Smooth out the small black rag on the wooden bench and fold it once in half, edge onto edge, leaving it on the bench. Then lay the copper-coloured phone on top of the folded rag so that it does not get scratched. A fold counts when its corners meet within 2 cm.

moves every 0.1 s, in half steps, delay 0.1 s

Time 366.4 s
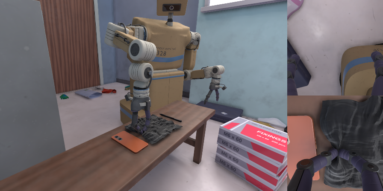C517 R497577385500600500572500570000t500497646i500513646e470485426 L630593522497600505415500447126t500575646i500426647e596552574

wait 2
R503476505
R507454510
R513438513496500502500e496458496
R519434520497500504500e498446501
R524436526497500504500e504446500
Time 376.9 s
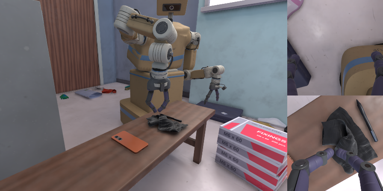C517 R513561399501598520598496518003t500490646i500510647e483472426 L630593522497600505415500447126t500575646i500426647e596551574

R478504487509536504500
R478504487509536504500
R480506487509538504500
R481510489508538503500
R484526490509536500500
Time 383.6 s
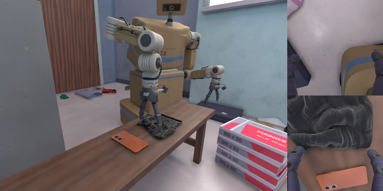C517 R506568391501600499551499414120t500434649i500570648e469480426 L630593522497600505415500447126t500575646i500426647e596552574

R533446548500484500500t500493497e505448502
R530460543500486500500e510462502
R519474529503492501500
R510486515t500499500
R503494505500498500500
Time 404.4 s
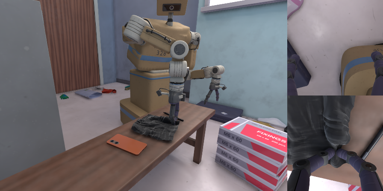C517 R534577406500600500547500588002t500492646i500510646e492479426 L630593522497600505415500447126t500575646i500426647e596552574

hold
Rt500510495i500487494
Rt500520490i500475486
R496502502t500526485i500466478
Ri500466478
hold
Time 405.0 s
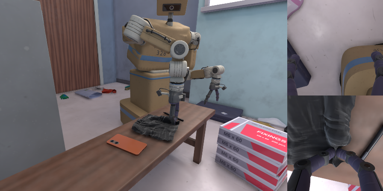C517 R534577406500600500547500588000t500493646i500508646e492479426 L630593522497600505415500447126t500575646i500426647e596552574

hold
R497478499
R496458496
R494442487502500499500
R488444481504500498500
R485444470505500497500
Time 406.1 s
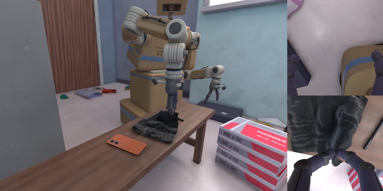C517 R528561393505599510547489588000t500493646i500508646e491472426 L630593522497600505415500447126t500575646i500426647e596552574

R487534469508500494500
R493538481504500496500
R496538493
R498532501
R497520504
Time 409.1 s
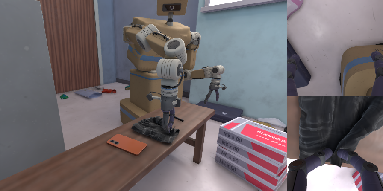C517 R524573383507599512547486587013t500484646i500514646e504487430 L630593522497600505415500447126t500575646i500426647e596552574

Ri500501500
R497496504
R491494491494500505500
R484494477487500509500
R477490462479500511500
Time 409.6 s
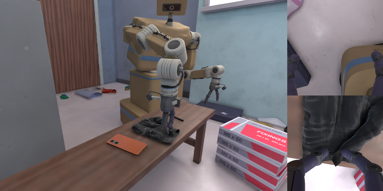C517 R523573382505599509547489588023t500480647i500519647e505487430 L630593522497600505415500447126t500575646i500426647e596552574

R473486455477500512500
R475466463482500509500
R482450482489500505500
R483450515496506502500
R480458546503512501500
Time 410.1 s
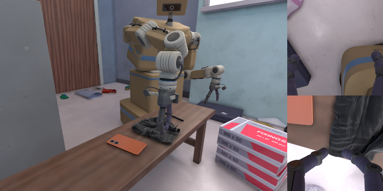C517 R518566372498600495548505588023t500480647i500519646e504484430 L630593522497600505415500447126t500575646i500426647e596552574

R480468563504514500500
R480472568504514498500
R480476568503514496500e413468492
R478478569504516498500e428466503
R479482571504518498500e440472505
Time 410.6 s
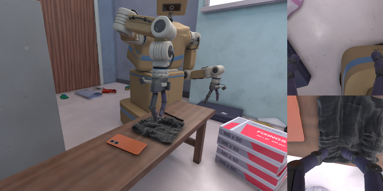C517 R513559387499600497558503581023t500480647i500519646e480473425 L630593522497600505415500447126t500575646i500426647e596552574

R480484568505516497500e447484506
R482484563505514497500e457482508
R486486552504512500500
R491492531
R496496513
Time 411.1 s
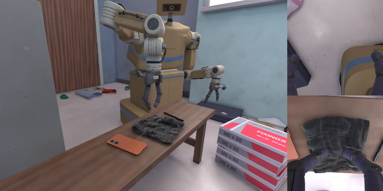C517 R508556402500600499568501573023t500480647i500519646e465466428 L630593522497600505415500447126t500575646i500426647e596552574

R499498503502500499500
hold
Rt500495499i500506500
R500504500500498500500t500483499i500517500
R501514497500496500500t500472500i500528500
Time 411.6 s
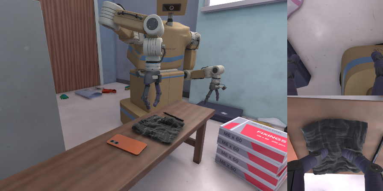C517 R508556402500600500568500573028t500477646i500522647e465467428 L630593522497600505415500447126t500575646i500426647e596552574

R503520496500494500500t500469500i500532500
R502518495500494500500
R503518496500494500500
R501518497500494500500
R501518497500494500500
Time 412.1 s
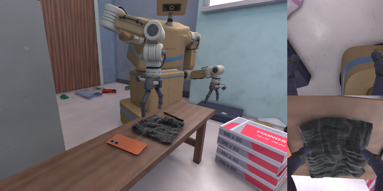C517 R509562401500600501564500577096t500443646i500556647e467469427 L630593522497600505415500447126t500575646i500426647e596552574

R501518497500494500500
R501518497
R500518500
R500520500
R501518502
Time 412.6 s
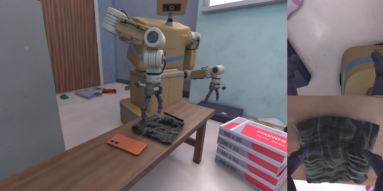C517 R509568400500600501562499579097t500443646i500557647e469472426 L630593522497600505415500447126t500575646i500426647e596552574

R501518502
R501518502
R500518500
R499518503
R499516503
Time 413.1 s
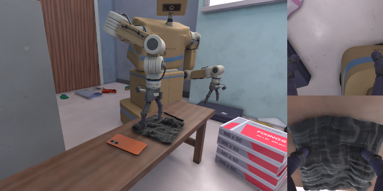C517 R509573400500600501562499579097t500443646i500557647e470476426 L630593522497600505415500447126t500575646i500426647e596552574

R501516502
R501514502
R501512502
R500506500
hold
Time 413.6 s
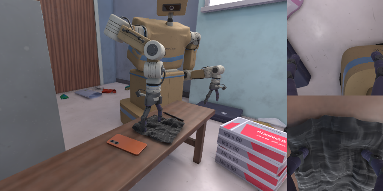C517 R509577400500600501562499579098t500443646i500557646e471479426 L630593522497600505415500447126t500575646i500426647e596552574

hold
Ri500499500
R499500503t500497500i500501500
R496502509i500502500
R489504514t500497500
R484504517500502500500t500498500
R480504519i500501501
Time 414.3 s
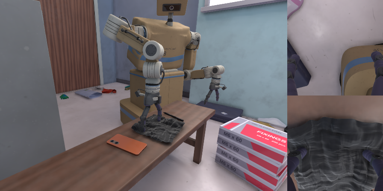C517 R508578401500600500562500579104t500439646i500560646e470479426 L630593522497600505415500447126t500575646i500426647e596552574

R478502522500504500500
R474502524t500502500i500499501
R474504524t500502501i500497501
R474504524501502502500t500505501i500494501e480498505
R473504527501504502500t500509502i500489502e480498505
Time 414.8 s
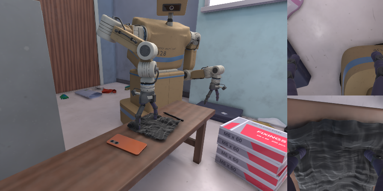C517 R503578406501600500563500577107t500438646i500562646e463479427 L630593522497600505415500447126t500575646i500426647e596552574

R473504527501504502500t500513501i500482502
R473504527501504502500t500512501i500482502
R472506525i500487501
R476506523501502502500t500503500i500493500
R475508521i500497500
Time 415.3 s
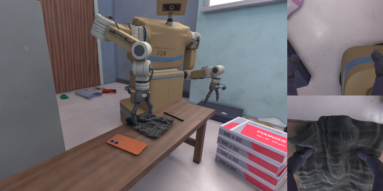C517 R497577412501600500566499575080t500451647i500548647e455478429 L630593522497600505415500447126t500575646i500426647e596551574

R479508520501502502500t500502500
R479502517498502501500t500503500i500499500
R487484513497502499500
R489462510493502495500
R488448513487500488500
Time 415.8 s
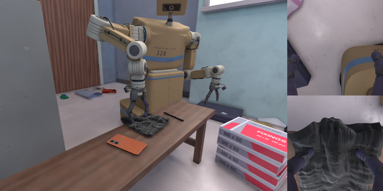C517 R494574415503600498567500574076t500454647i500547647e448477432 L630593522497600505415500447126t500575646i500426647e596552574

R479450520483500484500t500493500i500506500
R470468529480500479500t500487500i500513500
R463488534479500475500t500488499
R460500540478500473500
R458504541475500472500
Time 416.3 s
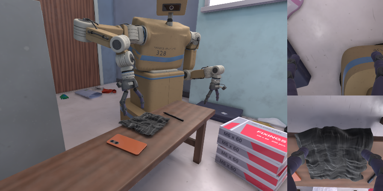C517 R487568420519597483567500574100t500442646i500558647e429478445 L630593522497600505415500447126t500575646i500426647e596551574

R460508540475500472500e414534641
R464514536475500472500e435524638
R472520529475500472500e454512619
R473522522476500474500e472510601 Le502500499
R480518514479500479500e487514569
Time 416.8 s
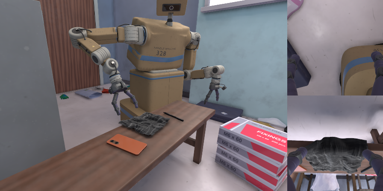C517 R479572429541583463567499574102t500440646i500559647e410485478 L630593522497600505415500447126t500575646i500426647e596552574

R487516509483500484500
R486514503486500489500e500484491
R487512500488500490500e514450421
R495518507489500487500e533454374
R497526513484500481500e550506363
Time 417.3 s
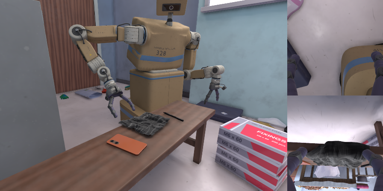C517 R475576430551573454567501574102t500440646i500559647e408482481 L630593522497600505415500447126t500575646i500426647e596551574

R496526513480500479500
R496514511486500485500
hold
hold
hold
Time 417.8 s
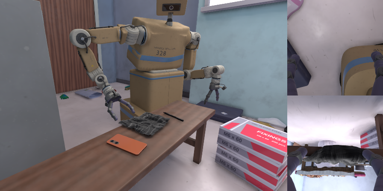C517 R475580432559562447567500574102t500440646i500559647e418486460 L630593522497600505415500447126t500575646i500426647e596551574

hold
hold
R502498499
R504498498
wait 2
R500496500
hold
R497506499495500494500t500504500i500496499
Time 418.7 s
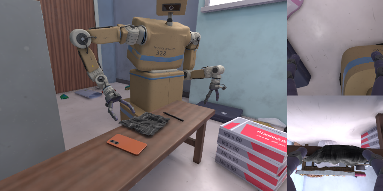C517 R476581431558562447567500574102t500440646i500559647e418487459 L630593522497600505415500447126t500575646i500426647e596551574

R496522497486500485500
R499532498480500479500i500498500e551610472
R505532502477500476500t500509501i500490501e538614508
R506530504477502476500t500500501i500495501e514602547
R507528501476502474500t500504501i500490501e502594575
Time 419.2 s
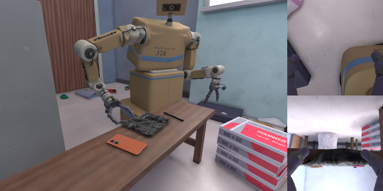C517 R476586430566547442566500575091t500446646i500554647e426504455 L630593522497600505415500447126t500575646i500426647e596552574

R504528494477502476500t500496499i500505499e503588588
R508524485480502479500i500506499e519580578
R518520478482502482500e533574562
R528510471485502487500t500499500e535558539
R531504469488502490500e532542524
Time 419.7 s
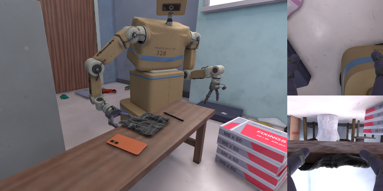C517 R479593427573521435566499575093t500445646i500554647e430526474 L630593522497600505415500447126t500575646i500426647e596551574

R532498471491502491500e528532515
R526498476494502492500e524526513
R515496486
hold
hold
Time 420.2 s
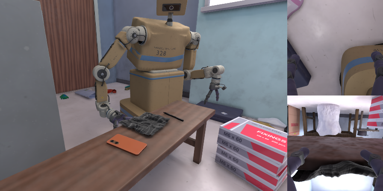C517 R485593421574511433567499574094t500444646i500555646e436534478 L630593522497600505415500447126t500575646i500426647e596552574

R500494500
R503486501498500501500
R506474499e477476489
R504466500e467466487
R502464499501500502500e465462488
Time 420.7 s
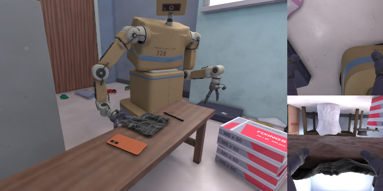C517 R486591421573510433568500574094t500444646i500555646e434531477 L630593522497600505415500447126t500575646i500426647e596552574

R500464500e470462488
R501452497498500501500e470460488
R501440497i500501500
R500442496499500498500
R507462492503500501500
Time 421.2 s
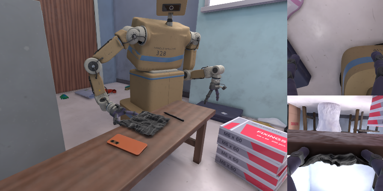C517 R486583421573513433568501574096t500444646i500556646e425521474 L630593522497600504415500447126t500575646i500426647e596552574

R509466491504500503500i500498501
R513466489506500504500
R509472491508500507500
R506482495
hold
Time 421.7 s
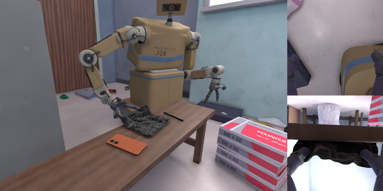C517 R488575419572519434567500574094t500444646i500555647e421511468 L630593522497600505415500447126t500575646i500426647e596552574

hold
hold
hold
R508490494505498506500
R516486487513496513500
R521482483515494517500
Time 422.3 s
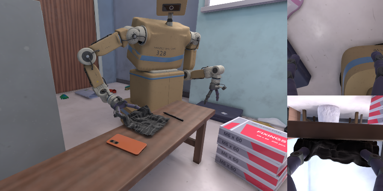C517 R489575418572522434567500574094t500444646i500555647e421508467 L630593522497600505415500447126t500575646i500426647e596552574

R521486485516494519500
R523488484516496519500
R522490482517496521500
R522490482518494522500
R520492486517494521500
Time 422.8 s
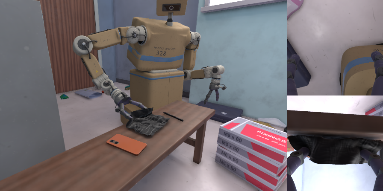C517 R494573414569542442564500577094t500444646i500555647e419495460 L630593522497600505415500447126t500575646i500426647e596552574

R512494492511496513500
hold
hold
hold
hold
R505490497510500511500t500491500i500509500
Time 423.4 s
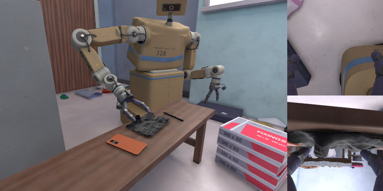C517 R497572412567553447562500578094t500444646i500555647e420489458 L630593522497600505415500447126t500575646i500426647e596552574

R507484496518500522500
R506480495521500528500
R507482496522500527500
R507484496522498527500
R506484495523498529500
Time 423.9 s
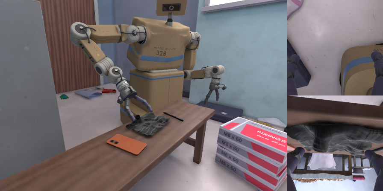C517 R498570411555572457562499578111t500436646i500563647e420482456 L630593522497600505415500447126t500575646i500426647e596552574

R506486495523500529500
R504488496523500529500
R505490497523500529500
R505492497523500529500
R507494496523500529500e574554443
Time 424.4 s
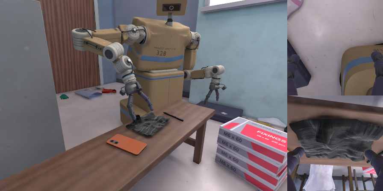C517 R499568410535589473562499578111t500435646i500563647e428493449 L630593522497600505415500447126t500575646i500426647e596552574

R510494497523498529500e584530436
R513492498524498530500e589496431
R511492499521498530500e583462434
R505492497513500518500e553460458
R499494498504500509500
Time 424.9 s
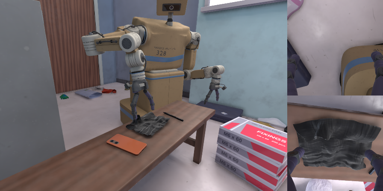C517 R501567409513599490562500579111t500435646i500563647e445490435 L630593522497600505415500447126t500575646i500426647e596552574

R501496502501500502500
hold
R503498501501500502500
R511504490505500506500e536496482
R521512480511500513500e565488470
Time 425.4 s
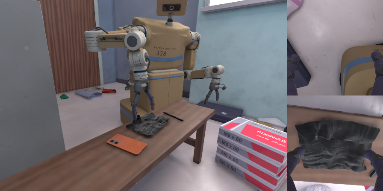C517 R501567409511599492562500579111t500435646i500563647e446490434 L630593522497600505415500447126t500575646i500426647e596552574

R529518477512498514500e581490466
R523522479509498513500e576496473
R513526487504500509500e552498483
R504524496
R501520502
